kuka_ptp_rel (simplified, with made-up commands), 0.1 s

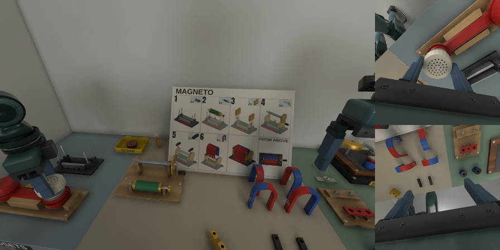R joints 132 62 -104 113 -63 104 -128, 366 -276 1031, 0 0 -100, 0 -100 0, 110. L joints 86 87 -73 119 96 -101 161, 346 397 911, 1 -1 -100, 78 63 0, 58. Torso joints 279. Base. Camera 119 11 1234, 87 10 -49, 12 -99 0

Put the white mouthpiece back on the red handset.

L: PTP_REL {A1 -0.15, A2 0.36, A3 -0.10, A4 0.05, A5 -0.12, A6 0.74, A7 0.12}
L: GRIP(48.0)
